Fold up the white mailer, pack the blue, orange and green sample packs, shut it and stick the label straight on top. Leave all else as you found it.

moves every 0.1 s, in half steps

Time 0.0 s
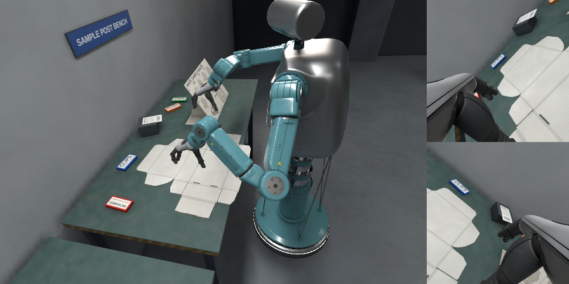C538 R477646508500600500408500539096t515488623i521606624m504606625e529611564 L462660425500600500592500461096t515512623i521394624m504394625e534650380

hold
B499503501
B495511503
B491522505
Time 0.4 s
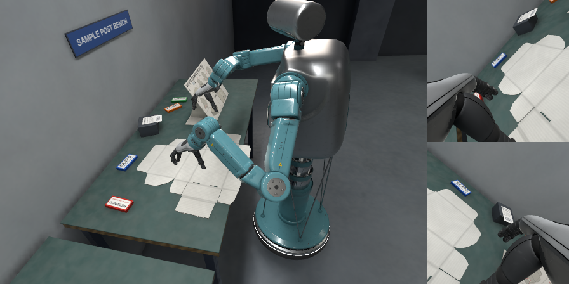C538 R477646504500600500408500539096t515488623i521606624m504606625e529611562 L463660421500600500592500461096t515512623i521394624m504394625e534650377

B486533507
B482542509
B479549511
B478554512
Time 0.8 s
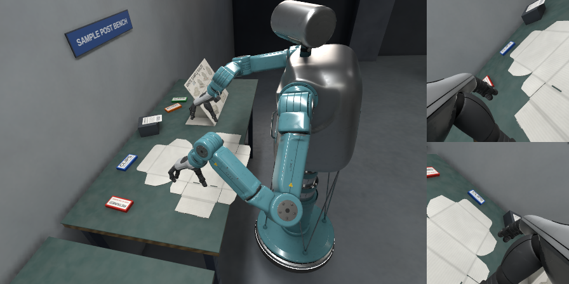C538 R476646479500600500407500536096t515488623i521606624m504606625e527611541 L465660396500600500593500464096t515512623i521394624m504394625e537650357

B476558513
B475559514
B475558513
B477555512
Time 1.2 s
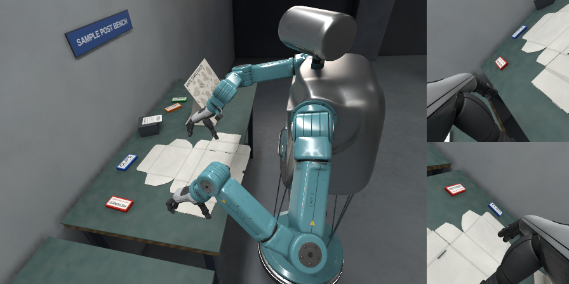C538 R477646446500600500405500532096t515488623i521606624m504606625e525611510 L468660362500600500595500468096t515512623i521394624m504394625e542650326

B479550511
B482542510
B486534508
B490525506
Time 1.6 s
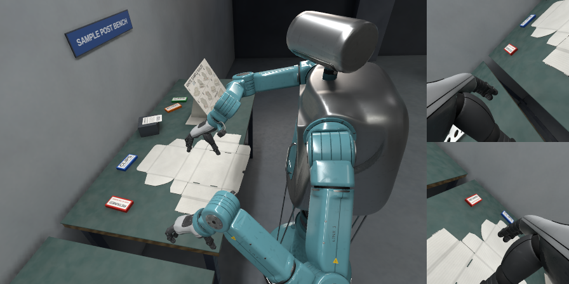C538 R478646423500600500404500530096t515488623i521606624m504606625e524611487 L472660339500600500595500470096t515512623i521394624m504394625e547650304

B494514503
hold
hold
hold
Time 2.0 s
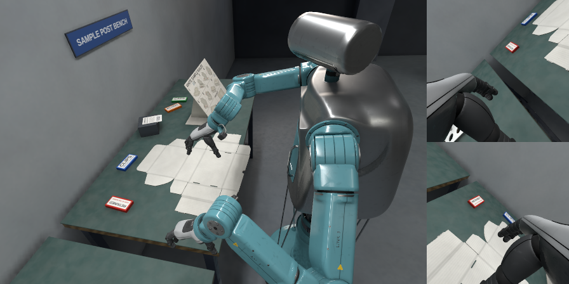C538 R478646422500600500404500529096t515488623i521606624m504606625e524611483 L472660338500600500596500471096t515512623i521394624m504394625e548650300

hold
hold
hold
hold
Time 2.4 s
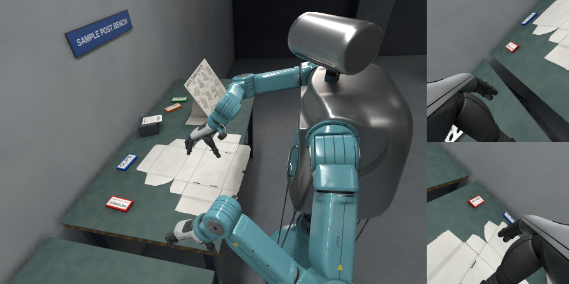C538 R478646421500600500404500529096t515488623i521606624m504606625e524611483 L472660337500600500596500471096t515512623i521394624m504394625e548650300

hold
R501502496496500499500
R504508490490500496500
R507512483484502494500e502506504
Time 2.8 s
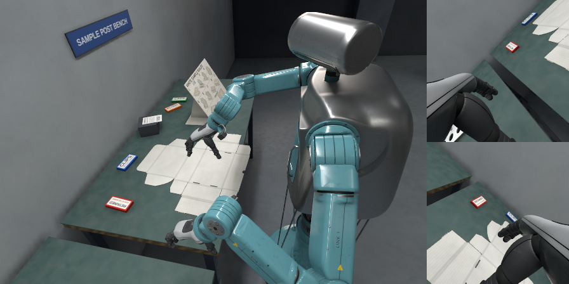C538 R478647419502600495404503529096t515488623i521606624m504606625e524612483 L472660337500600500596500471096t515512623i521394624m504394625e548650300

R511518475477502490500e503506508
R514520467467504486500e505512512
R519520458458506481500e506520514
R525518450451508477500e508524515
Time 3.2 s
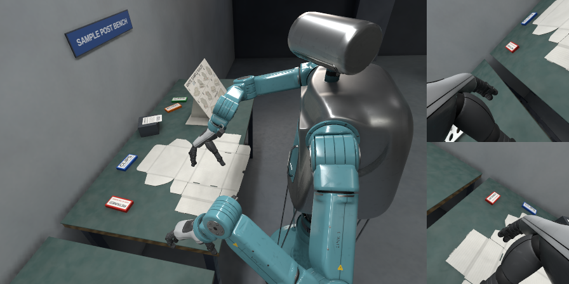C538 R482651410512594470407522530096t515488623i521606624m504606625e525615485 L472660337500600500596500471096t515512623i521394624m504394625e548650300

R529514443445512472500e509526516
R532504440439516467500e511528521
R535492437431522460500e514532523
R532478437425528455500e518536524
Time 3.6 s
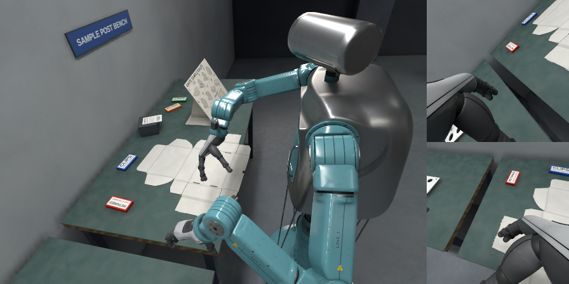C538 R490650396526565428421557523096t515488623i521606624m504606625e527621489 L472660337500600500596500471096t515512623i521394624m504394625e548650300

R528462442419532447500e520538526
R518446452416536438500e524540527
R504432466412540430500e527542527
R486422485412544422500e529542528
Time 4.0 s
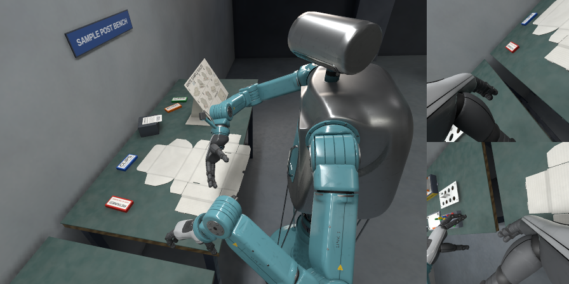C538 R492635385516498401460591492096t515488623i521606624m504606625e532629494 L472660337500600500596500471096t515512623i521394624m504394625e548650300

R468418509410548415500e531542528
R445420534408550408500e536544529
R427430561404550404500e538542526
R413444589402550399500e541542526
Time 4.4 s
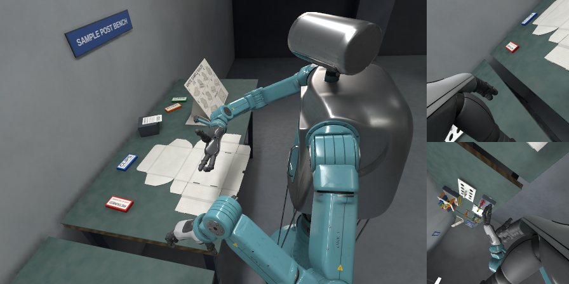C538 R480619392468447421504582443096t515488623i521606624m504606625e539637500 L472660337500600500596500471096t515512623i521394624m504394625e548650300

R405458613398548398500e540538525
R407474631392546399500e538536520
R412488644388544400500e536532516
R424498649383540406500e532526512
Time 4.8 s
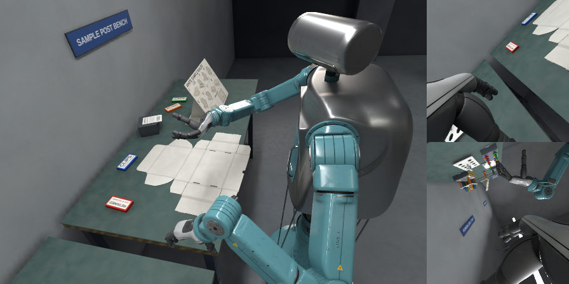C538 R456613426407464493510495401096t515488623i521606624m504606625e546644504 L472660337500600500596500471096t515512623i521394624m504394625e548650300

R440506645379536411500
R460512635375532418500
R479518620377530425500e517516502
R495526602383530430500e510508504
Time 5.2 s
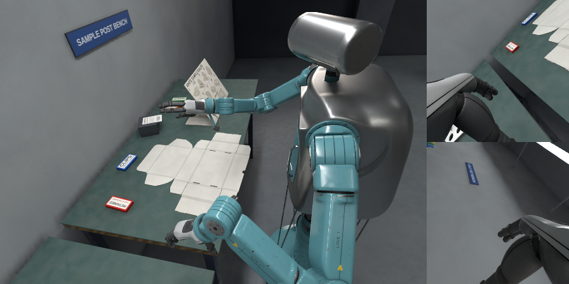C538 R448619455407532518464426444096t515488623i521606624m504606625e551647506 L472660337500600500596500471096t515512623i521394624m504394625e548650300

R507534589391528435500e510506504
R519546578404528439500e511510502
R528558573422530441500e512508505
R537572573441530440500e515508508
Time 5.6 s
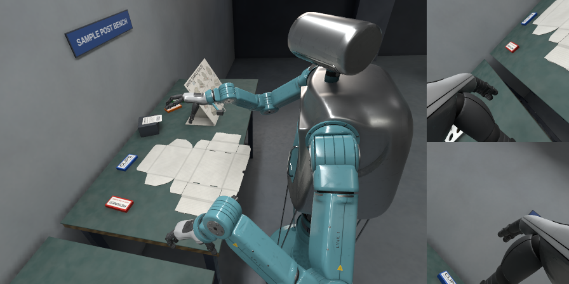C538 R454632471434575498425435506096t515488623i521606624m504606625e554649508 L472660337500600500596500471096t515512623i521394624m504394625e548650300

R544584574460528440500e518506510
R551592575477526439500e521506513
R558594576488520441500e522506514
R564590573497514444500e522506514
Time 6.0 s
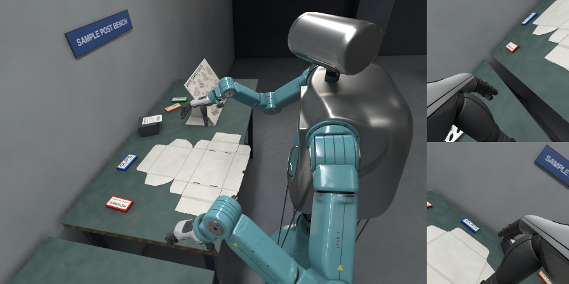C538 R465649484466594492409470527096t515488623i521606624m504606625e558651510 L472660337500600500596500471096t515512623i521394624m504394625e548650300

R566582567501510448500e522504514
R566572559503506452500e519502514
R562558550503504457500e516502512
R553546542502502464500e513500509
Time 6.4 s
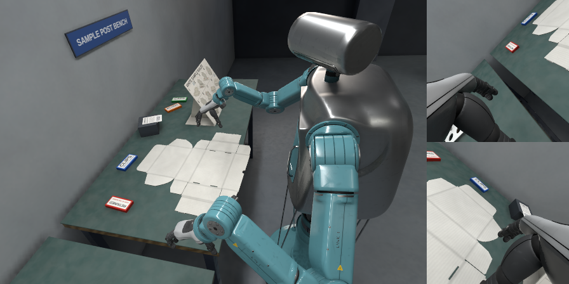C538 R482667498504600494405506532096t515488623i521606624m504606625e563652513 L472660337500600500596500471096t515512623i521394624m504394625e548650300

R541532532501500472500e510500506
R530522521502500480500
R519512512499500489500
hold
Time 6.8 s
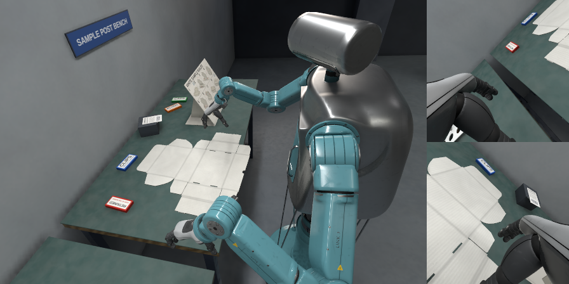C538 R488671502516598494407517532096t515488623i521606624m504606625e565652515 L472660337500600500596500471096t515512623i521394624m504394625e548650300

R501502501501500499500
hold
R499500499
hold
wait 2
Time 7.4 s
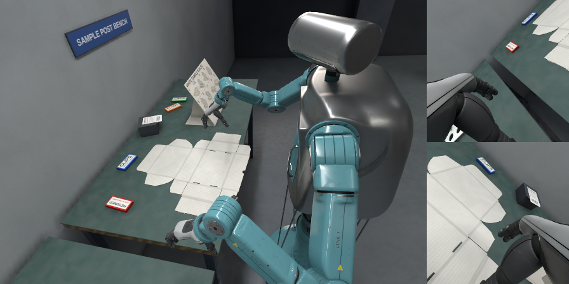C538 R488671502517598495407517532096t515488623i521606624m504606625e565652515 L472660337500600500596500471096t515512623i521394624m504394625e548650300

Li498500500m500512501
Li496500500m500543488
Li495500500m501558464
Lm502542455
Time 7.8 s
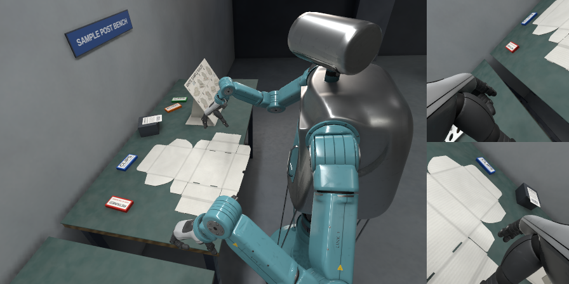C538 R488671502517598495407517532096t515488623i521606624m504606625e565652515 L472660337500600500596500471081t515512623i517394624m504438611e548650300

Li498500500m502518467
hold
Lm500502493
Lm500501495
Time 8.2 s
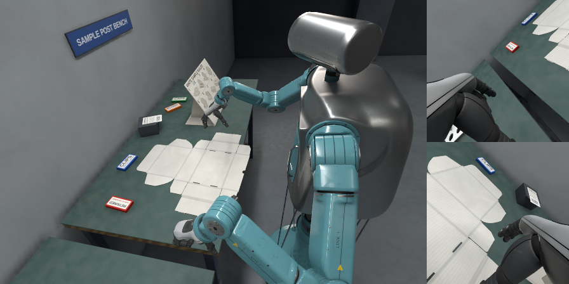C538 R488671502517598495407517532096t515488623i521606624m504606625e565652515 L472660337500600500596500471072t515512623i516395624m506456577e548650300

Rm500499500
Ri498500500m500488501
Ri496500500m500457488
Ri495500500m501442464
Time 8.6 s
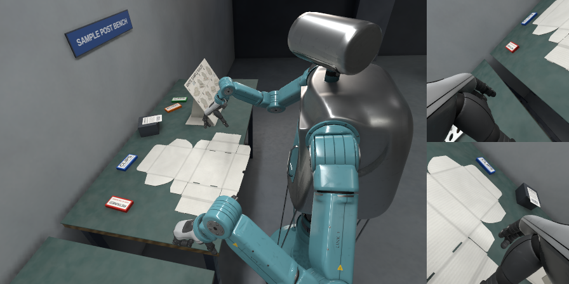C538 R488671502517598495407517532087t515488623i518606624m504574620e565652515 L472660337500600500596500471072t515512623i516394624m506457574e548650300

Rm502458455
Ri498500500m502482467
Rm501496486
Rm500498493
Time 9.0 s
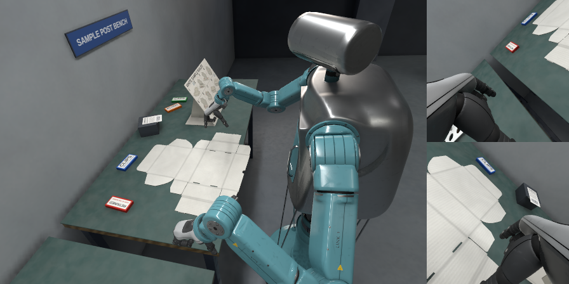C538 R488671502517598495407517532072t515488623i516605624m506544579e565652515 L472660337500600500596500471072t515512623i516394624m506457574e548650300

Rm500499495
R499506504t500505501i500495501 L495506517t500495501i500504501
R498518514t500510502i500490502 L483520555498500496500t500490501i500510501
R496528523t500512501i500488501 L475530585497502495500t500488501i500512501
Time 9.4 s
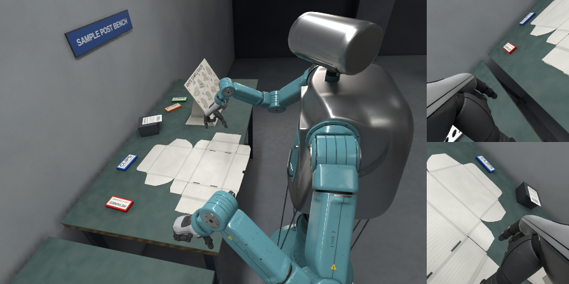C538 R488673504517598495407517532061t515495625i516598625m506543574e566652515 L470663345502600499596498471060t515505624i516403625m506457574e544650301

R494532524t500511499i500487495 L471534595498502493500t500489499i500513495
R494530524t500510494i500489491 L473536596500502494500t500489493i500513488e438522555
R494530524t500511488i500489484 L473536596500500494500t500488486i500513483
R494532524t500511484i499496492 L473534596498500496500t500489484i499504492
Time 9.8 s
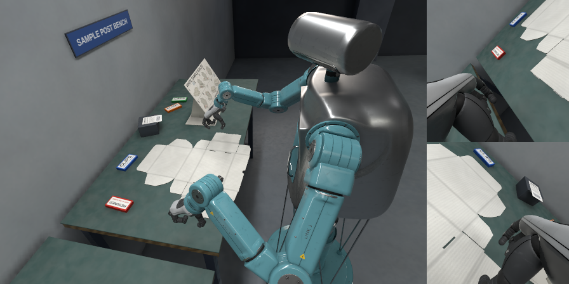C538 R486680509517598495407518532036t516511616i516580613m506543574e568653516 L464670365507600497595493470035t516488615i516421611m506457574e531654311

R496532523t499505491i500497493 L473534596498502496500t500496491i500503494
R495528520499500501500t500502496i500500499 L471534595500502494500t499498498i500501500
R495528517t500503500i501496499m500500499 L471534595500502494500t500495500i501505498m500500498
R497528516t500500499i500499498m500501500 L473534596498502496500t500498500i500501500m500500499
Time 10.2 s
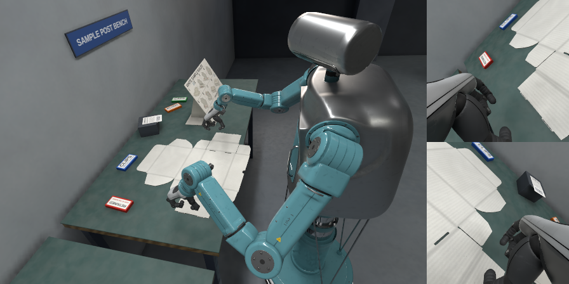C538 R485686514516598494407518532031t516515610i516578610m506543574e570653516 L458678385511599496594488469028t515483609i516424609m506457573e520657328

R496526513t500502500i500497499m500500499 L474534595498502496500t501495498i501504498m500500498
R499524510t500507499i501493498m500500498 L473534594498500496500t501501498i500498499m500500501
R499524504t500500499i500500499m500500501 L473534594501500496500t500502498
R499524504t501499498m500500501 L475536588501502496500
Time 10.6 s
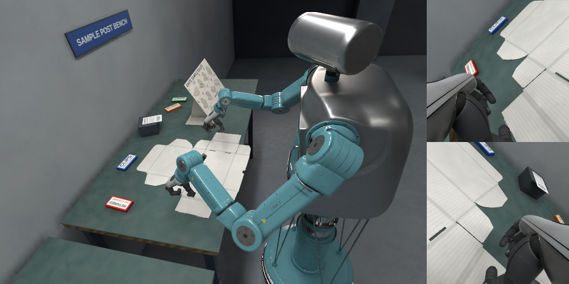C538 R485691515516598494407518532025t515519609i516574608m506544573e571654515 L453684403515599495594484469028t516483607i516423608m506457574e514657346

R499522501 L480540571500502497500
R500520500t500499499 L486546546499500499500
R501520499 L493552523
R500518500 L498544506
